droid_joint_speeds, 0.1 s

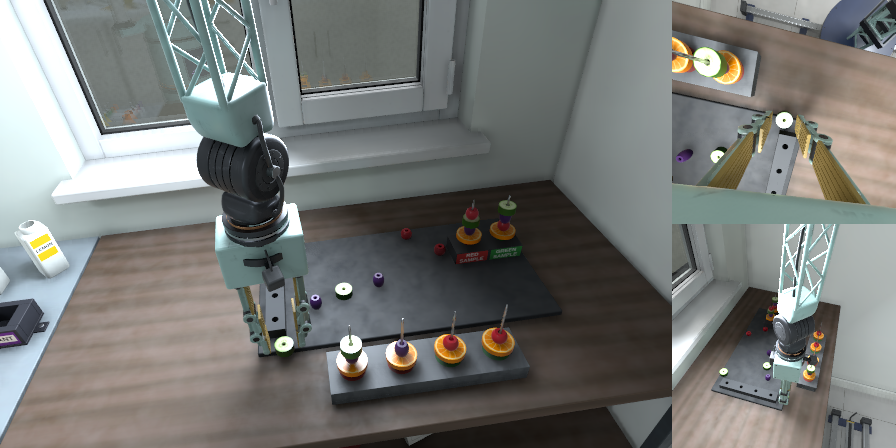R joints 8 46 131 0 3 -45, 595 -81 52, 0 0 -100, -60 80 0, 47. Torso joints 234. Base. Camera 218 -412 659, 69 38 -61, 43 -90 -7

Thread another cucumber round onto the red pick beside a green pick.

[0.00, 0.06, 0.00, 0.00, -0.06, 0.01, 0.73, 0.000, 0.000, 0.000, 0.00]
